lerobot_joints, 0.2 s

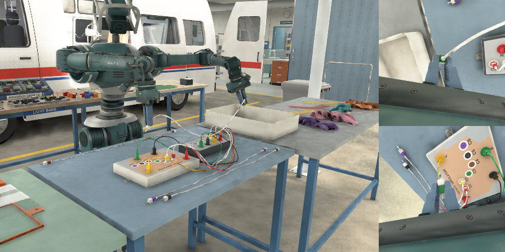R joints 99 40 -99 75 94 -84 -36, 579 -266 230, 10 -1 -99, -93 34 -10, 12. L joints 97 49 -99 80 74 -86 2, 578 379 226, 20 30 -93, -45 -82 -36, 12. Torso joints 491. Base. Camera 1469 -1053 523, -64 73 -25, 75 66 2
{"right_j1.pos": 98.8, "right_j2.pos": 40.2, "right_j3.pos": -99.0, "right_j4.pos": 74.6, "right_j5.pos": 93.6, "right_j6.pos": -84.0, "right_j7.pos": -36.1, "right_grip.pos": 11, "left_j1.pos": 97.3, "left_j2.pos": 49.2, "left_j3.pos": -98.7, "left_j4.pos": 79.8, "left_j5.pos": 74.1, "left_j6.pos": -86.2, "left_j7.pos": 2.0, "left_grip.pos": 11, "t1.pos": 491.0, "forward.pos": 0.0, "left.pos": 0.0, "turn_left.pos": 0.0}

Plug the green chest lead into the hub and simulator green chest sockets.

{"right_j1.pos": 96.4, "right_j2.pos": 38.5, "right_j3.pos": -96.1, "right_j4.pos": 68.1, "right_j5.pos": 95.7, "right_j6.pos": -80.6, "right_j7.pos": -38.9, "right_grip.pos": 0, "left_j1.pos": 95.4, "left_j2.pos": 47.2, "left_j3.pos": -96.4, "left_j4.pos": 77.5, "left_j5.pos": 73.4, "left_j6.pos": -82.0, "left_j7.pos": 8.8, "left_grip.pos": 0, "t1.pos": 491.1, "forward.pos": 0.2, "left.pos": 0.0, "turn_left.pos": 0.0}
